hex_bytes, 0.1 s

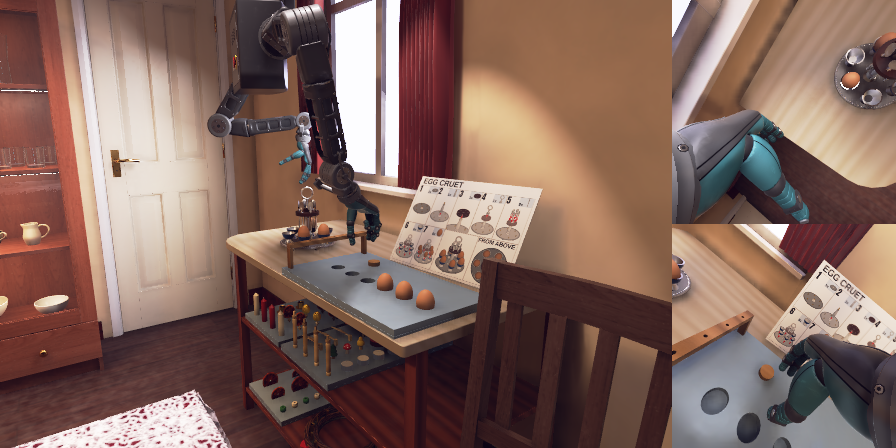R 70 318 1276, 0 100 0, 77 0 64, 55, tips 15 12 125, 24 82 125, 6 82 125, -10 40 66. L -191 193 1957, -70 71 -9, -70 -70 -15, 96, tips 15 12 123, 21 -106 124, 4 -106 125, -13 -107 122. Base. Camera 436, 0 21 98, 100 1 0

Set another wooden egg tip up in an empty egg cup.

6DC7928178008008006D5800800800800800800800800800800800800800800800800800800000800800800800800800800800800800800800800800800
